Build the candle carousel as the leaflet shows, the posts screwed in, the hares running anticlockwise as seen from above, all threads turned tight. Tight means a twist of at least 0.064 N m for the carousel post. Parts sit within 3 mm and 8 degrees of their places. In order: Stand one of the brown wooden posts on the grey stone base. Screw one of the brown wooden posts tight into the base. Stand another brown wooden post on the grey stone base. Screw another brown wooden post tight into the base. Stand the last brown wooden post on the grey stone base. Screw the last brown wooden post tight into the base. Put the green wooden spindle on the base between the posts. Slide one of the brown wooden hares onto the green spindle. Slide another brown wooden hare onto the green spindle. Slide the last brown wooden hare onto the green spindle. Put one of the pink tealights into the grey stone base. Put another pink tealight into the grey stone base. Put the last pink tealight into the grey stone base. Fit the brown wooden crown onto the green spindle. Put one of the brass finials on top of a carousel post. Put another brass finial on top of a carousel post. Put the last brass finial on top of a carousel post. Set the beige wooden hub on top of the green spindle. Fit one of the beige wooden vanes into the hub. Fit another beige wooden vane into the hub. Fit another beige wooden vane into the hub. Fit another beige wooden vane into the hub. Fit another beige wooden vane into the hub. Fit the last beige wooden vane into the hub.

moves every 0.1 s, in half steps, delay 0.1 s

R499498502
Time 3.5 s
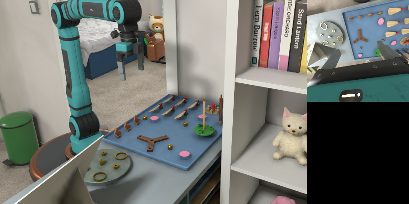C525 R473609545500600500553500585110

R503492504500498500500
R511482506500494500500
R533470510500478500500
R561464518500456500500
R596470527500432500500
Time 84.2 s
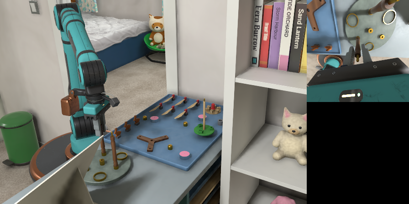C525 R442653513500600500466500406023

R501496503498354499500
R501498503498354499500
R500498504497356501500
R498498504497356501500
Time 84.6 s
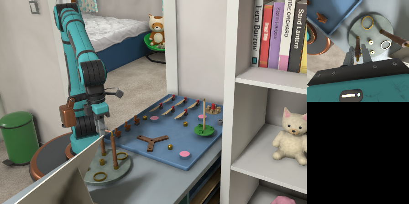C525 R442653513500600500557500418023

R498496504500356500500
R499496502500354500500
R499498502500354500500
R499498502498354499500
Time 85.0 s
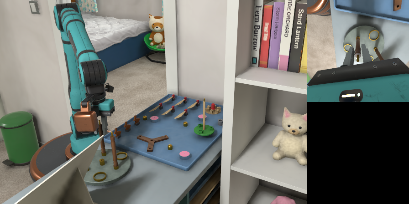C525 R442653514500600500599500487023

R499496502500356500500
R499496502500356500500
R499498502500356500500
R499498502501354498500
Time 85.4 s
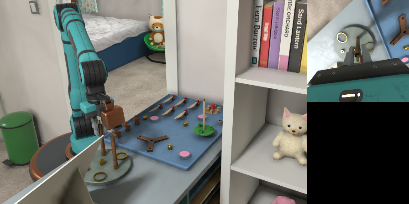C525 R442653513499600500576501565023

R498498504501354498500
R501496503500354500500
R501496503500356500500
R501496503500356500500
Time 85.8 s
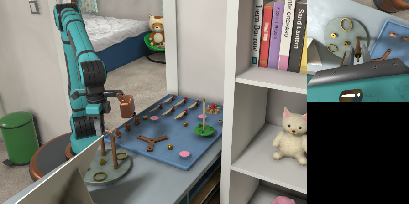C525 R442653513500600500503500600023

R499498502500360500500
R499498502500396500500
R499498502500442500500
hold
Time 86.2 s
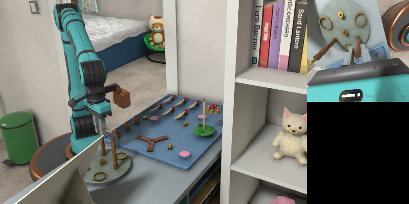C525 R442653513500600500431501573023

hold
hold
hold
R498496504500500500477
hold
